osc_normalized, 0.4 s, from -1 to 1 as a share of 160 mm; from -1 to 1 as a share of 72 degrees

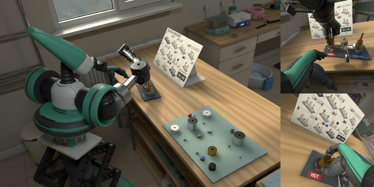R 657 -43 88, 0 1 -100, 64 -76 -1, 40, tips 13 20 124, 24 74 125, 6 75 126, -10 43 56, -22 42 51. L 529 54 73, -6 -46 -89, -97 23 -5, 96, tips 15 12 123, 21 -106 124, 4 -106 125, -13 -107 122, -28 -104 102. Base. Camera -527 -834 927, 67 47 -58, 51 -85 -10

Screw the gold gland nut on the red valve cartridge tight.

[-0.009, 0.004, 0.003, 0.006, -0.001, 0.617, 0.09, 0.010, -0.006, 0.000, 0.000, 0.000, 0.000, 0.000, 0.000, 0.000, 0.002, -0.009, 0.033, 0.000, -0.004, 0.024, 0.000, 0.000, 0.000, 0.000, 0.000, 0.000, -1.00, 0.000, 0.000, 0.000, 0.000, 0.000, 0.000, 0.000, 0.000, 0.000, 0.000, 0.000, 0.000, 0.000, 0.000, 0.000, 0.000, 0.000, 0.000]
